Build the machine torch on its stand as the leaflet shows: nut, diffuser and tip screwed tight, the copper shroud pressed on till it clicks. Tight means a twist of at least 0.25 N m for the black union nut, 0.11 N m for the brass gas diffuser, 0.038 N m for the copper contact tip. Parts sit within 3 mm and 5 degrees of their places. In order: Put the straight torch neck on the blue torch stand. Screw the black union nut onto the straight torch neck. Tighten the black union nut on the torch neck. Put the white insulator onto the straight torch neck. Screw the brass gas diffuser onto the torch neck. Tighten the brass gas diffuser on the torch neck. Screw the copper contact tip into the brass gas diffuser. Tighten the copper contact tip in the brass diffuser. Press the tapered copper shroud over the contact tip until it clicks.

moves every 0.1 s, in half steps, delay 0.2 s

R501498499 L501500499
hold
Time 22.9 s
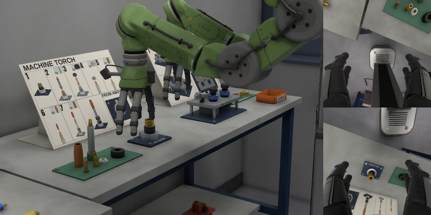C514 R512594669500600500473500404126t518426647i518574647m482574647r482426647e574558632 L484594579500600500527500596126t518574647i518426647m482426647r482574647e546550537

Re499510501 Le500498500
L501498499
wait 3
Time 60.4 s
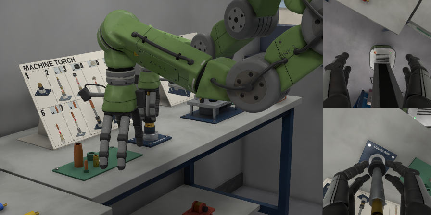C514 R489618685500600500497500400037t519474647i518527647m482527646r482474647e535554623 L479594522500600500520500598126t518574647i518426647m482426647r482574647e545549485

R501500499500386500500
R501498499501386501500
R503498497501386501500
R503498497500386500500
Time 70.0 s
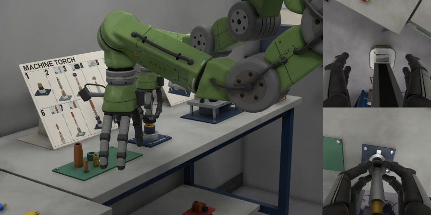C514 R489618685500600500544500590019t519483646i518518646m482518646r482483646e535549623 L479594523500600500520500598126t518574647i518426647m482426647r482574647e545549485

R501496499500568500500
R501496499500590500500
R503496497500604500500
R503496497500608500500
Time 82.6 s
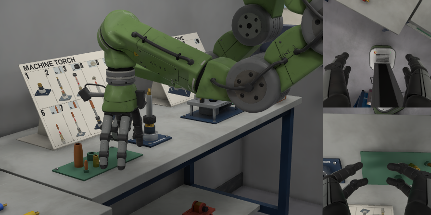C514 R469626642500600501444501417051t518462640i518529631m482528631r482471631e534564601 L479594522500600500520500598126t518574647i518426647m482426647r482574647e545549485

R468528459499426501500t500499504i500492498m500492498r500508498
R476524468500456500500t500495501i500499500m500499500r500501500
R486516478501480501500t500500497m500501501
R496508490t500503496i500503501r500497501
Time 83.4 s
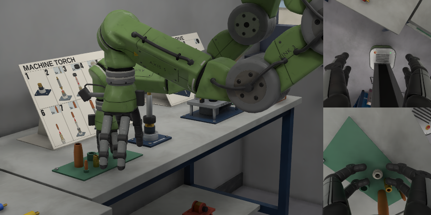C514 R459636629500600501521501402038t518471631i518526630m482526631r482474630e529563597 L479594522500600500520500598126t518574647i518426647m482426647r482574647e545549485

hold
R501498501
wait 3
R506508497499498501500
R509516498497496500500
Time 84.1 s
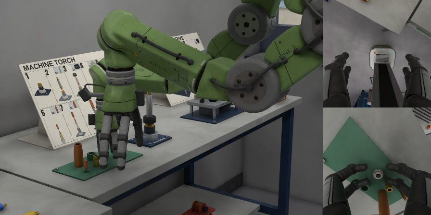C514 R459636629500600501520501402036t518473630i518526630m482526631r482474630e529563597 L479594522500600500520500598126t518574647i518426647m482426647r482574647e545549485

R509522498
R504520499
R503514497
hold
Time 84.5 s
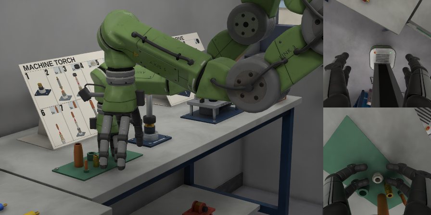C514 R460639629500600499522499402036t518473630i518526630m482526631r482474630e529564598 L479594522500600500520500598126t518574647i518426647m482426647r482574647e545549485

R501498499
hold
Rt500503500i500497500m500497500r500503500
Rt500505500i500495500m500495500r500505500
R501500499m500495500r500505500
Rt500503500i500495500m500495500r500505500
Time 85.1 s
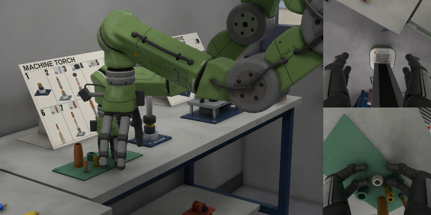C514 R460640629500600499522499402035t518474630i518526630m482526631r482474630e529564598 L479594522500600500520500598126t518574647i518426647m482426647r482574647e545549485

Rt500502500i500495500m500495500r500505500
Rt500502500i500495500m500495500r500505500
Rt500503500i500495500m500499500r500500501
Rt500504500i500495500m500500499r500499500
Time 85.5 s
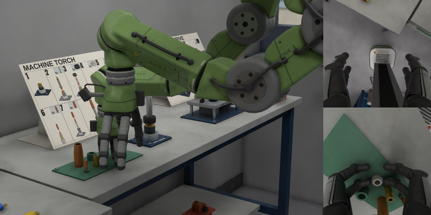C514 R460640629500600500522499402024t518479630i518519630m482520631r482480631e529564598 L479594522500600500520500598126t518574647i518426647m482426647r482574647e545549485

Rt500504500i500495500m500500499
Rt500504500i500495500
Rt500504500i500495500
R501498499i500495500
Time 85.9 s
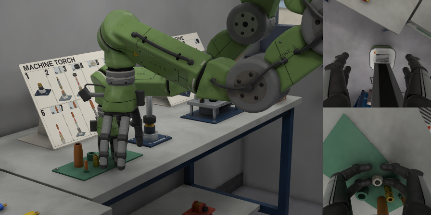C514 R460640629500600500522500402014t518483631i518514630m482520631r482480631e529564598 L479594522500600500520500598126t518574647i518426647m482426647r482574647e545549485

Rt500503500i500495500
Rt500503500i500495500
Rt500503500
Rt500503500
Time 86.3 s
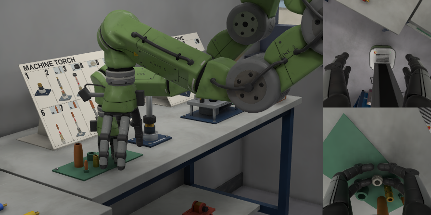C514 R460640629500600500522499402004t518487631i518508631m482520630r482480631e529564598 L479594522500600500520500598126t518574647i518426647m482426647r482574647e545549485

Rt500503500
Rt500503500
Rt500503500
Rt500503500
Rt500504500
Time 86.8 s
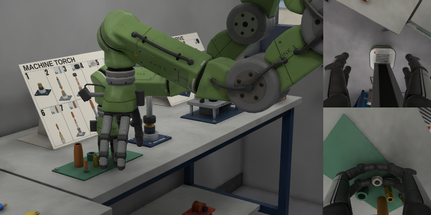C514 R460640629500600500522499402000t518491631i518505631m482520630r482480631e529564598 L479594522500600500520500598126t518574647i518426647m482426647r482574647e545549485

Rt500500499i500496498m500497499r500503499
Rt500504496i500490494m500491496r500510496
Rt500508493i500484489m500485493r500516492
Rt500509493i500484489m500484492r500516491
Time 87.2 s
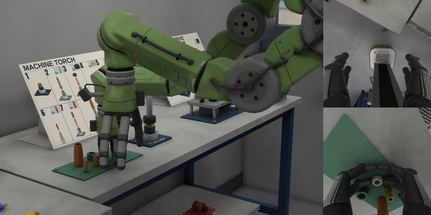C514 R460640629500600500522499402000t518493631i518506631m482519630r482480631e529564598 L479594522500600500520500598126t518574647i518426647m482426647r482574647e545549485

Rm500485492
Rr500515492
Rt500509494
hold
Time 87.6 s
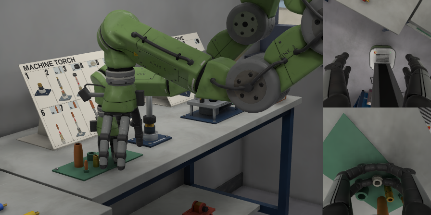C514 R460640629500600499522499402000t518493630i518503630m482518630r482482630e529564598 L479594522500600500520500598126t518574647i518426647m482426647r482574647e545549485

hold
Rt500505496i500491493m500490495r500510495
Rt500501499i500497498m500496499r500504499
Rt500499499i500500499m500498499r500501499
hold
Rt500500499m500498499r500502499
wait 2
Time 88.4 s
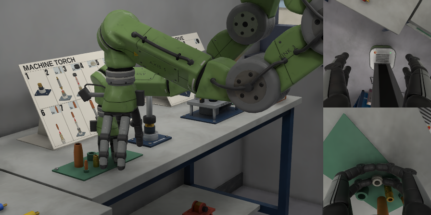C514 R460640629500600499522499402000t518491629i518504629m482519630r482481630e529564598 L479594522500600500520500598126t518574647i518426647m482426647r482574647e545549485

R501486499
R501468499t500501500
R503446503
R508428509
R518410529i500498499
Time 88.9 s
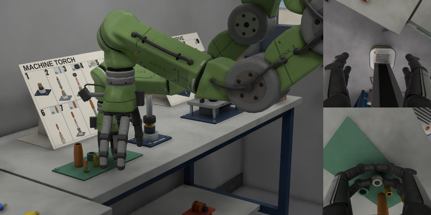C514 R460636629500600500522500402000t518491630i518504629m482519630r482481630e530564597 L479594522500600500520500598126t518574647i518426647m482426647r482574647e545549485

R531402550
R542404567
R550412579
R556420589
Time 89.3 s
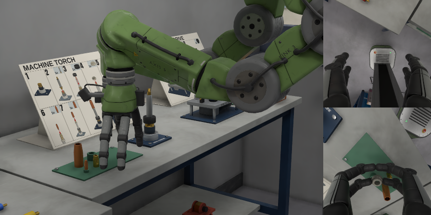C514 R464618636499600500522500402000t518491630i518504629m482519630r482481630e532562599 L479594522500600500520500598126t518574647i518426647m482426647r482574647e545549485

R559428595
R562436598t500502499
R561442601
R563452602501500499500i500497499
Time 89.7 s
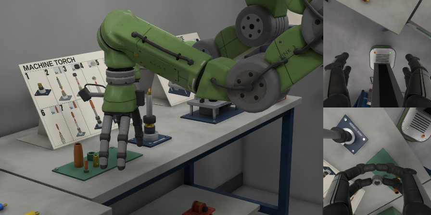C514 R475602655499600499522500402000t518491630i518504629m482519630r482481630e534557606 L479594522500600500520500598126t518574647i518426647m482426647r482574647e545549485

R563462599
R557476586t500502500
R546490569
R530506545
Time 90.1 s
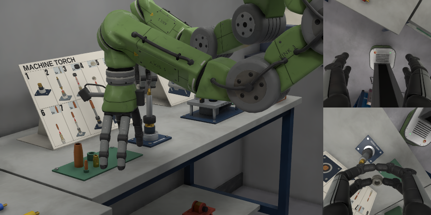C514 R488593677500600499522500402000t518491630i518504630m482519630r482481630e535550618 L479594522500600500520500598126t518574647i518426647m482426647r482574647e545549485

R517512525t500501499i500498499
R508510506
hold
hold
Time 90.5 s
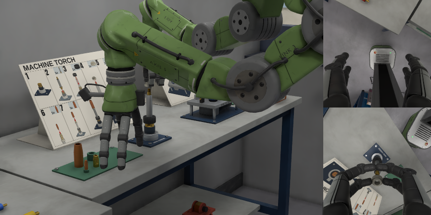C514 R493595686500600499522499402000t518491630i518504630m482519630r482481630e536547624 L479594523500600500520500598126t518574647i518426647m482426647r482574647e545549485

hold
R501498499
hold
hold
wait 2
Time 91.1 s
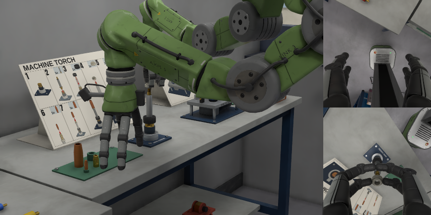C514 R493595686500600500522500402000t518491630i518504630m482519630r482481630e537548624 L479594523500600500520500598126t518574647i518426647m482426647r482574647e545549485

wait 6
R503502497
R503508497500498500500
R503510497
R503508497
R502508496t500502499i500497499
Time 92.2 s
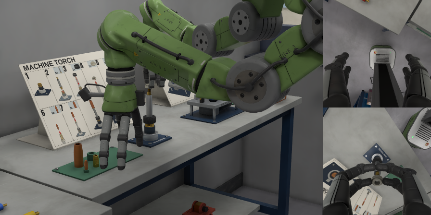C514 R493596686500600500523500403000t518491630i518504630m482519630r482481630e537548624 L479594522500600500520500598126t518574647i518426647m482426647r482574647e545549485

R502510496
R500510497
R501508499t500501499i500498498
R501508499
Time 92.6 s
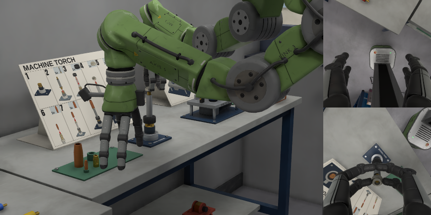C514 R493598686500600500523500403000t518491630i518504630m482519630r482481630e537549623 L479594523500600500520500598126t518574647i518426647m482426647r482574647e545549485

R501508499
R501508499i500498499
R502506496
R503504497
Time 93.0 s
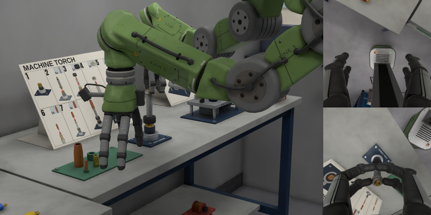C514 R493601686500600500523500403000t518491630i518504630m482519630r482481630e537550623 L479594522500600500520500598126t518574647i518426647m482426647r482574647e545549485

hold
hold
hold
hold
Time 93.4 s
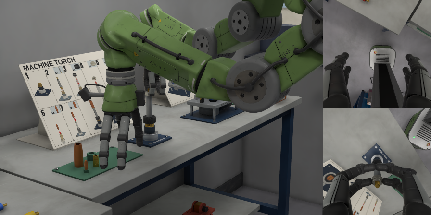C514 R493602686500600500523500403000t518491630i518504630m482519630r482481630e537551623 L479594523500600500520500598126t518574647i518426647m482426647r482574647e545549485

hold
R502498496
hold
hold
Rt500502499i500497499
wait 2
Ri500498499
Rt500500499i500499499
Rt500494501i500507501m500501500r500499500
R503496497t500486502i500518501m500506501r500495501
Rt500484502i500521501m500507501r500493501
R501494499i500516500m500506500
R500490497
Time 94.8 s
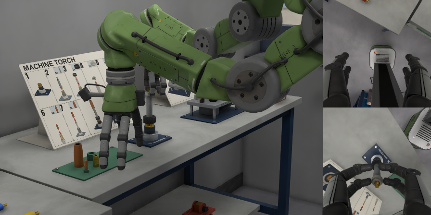C514 R494602686500600500523500403017t518481631i518515631m482522630r482478630e537551623 L479594523500600500520500598126t518574647i518426647m482426647r482574647e545549485

R500484497t500499499
R500478497m500501500
R501472499t500500499
R503472497
